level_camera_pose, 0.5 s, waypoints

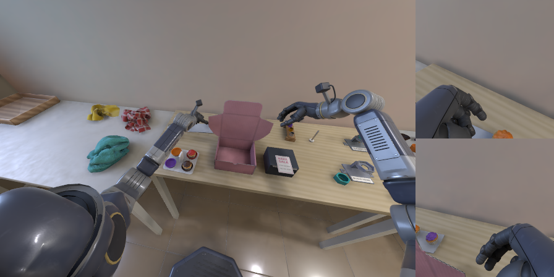R 321 364 476, -56 82 10, 18 0 98, 26, tips 15 26 124, 23 67 125, 6 67 125, -10 40 66, -21 39 59. L -17 493 658, 66 65 38, 50 0 -87, 35, tips 15 -12 125, 15 -81 125, 6 -44 74, -10 -40 66, -22 -39 59. Base. Camera 579, 0 70 71, 100 0 0
R580591369444582510518500598026t500500500i500500500m500500500r500500500l500500500 L496623415566565538550500413035t500500500i500500500m500500500r500500500l500500500 B500500500

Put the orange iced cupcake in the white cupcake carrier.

R580591369443582510518501598026m500499500l501500501 L504636423566564538550500413040t500503500i500497500
